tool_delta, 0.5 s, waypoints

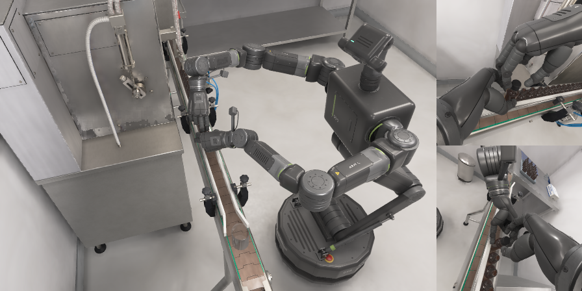R -87 860 943, 0 100 1, 4 1 -100, 30, tips 15 24 124, 24 69 125, 7 69 125, -10 40 65, -22 39 58. L -82 911 939, -21 59 78, 97 0 26, 25, tips 15 -30 124, 24 -70 125, 6 -70 125, -10 -43 56, -22 -42 51. Camera 1884, -3 72 69, 100 4 0

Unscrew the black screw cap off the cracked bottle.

R502502499499501612499t500500500i500500500m500500500r500500500l500500501 L500500500500500500485t504465484i498518495m499517493r500500500l500500500
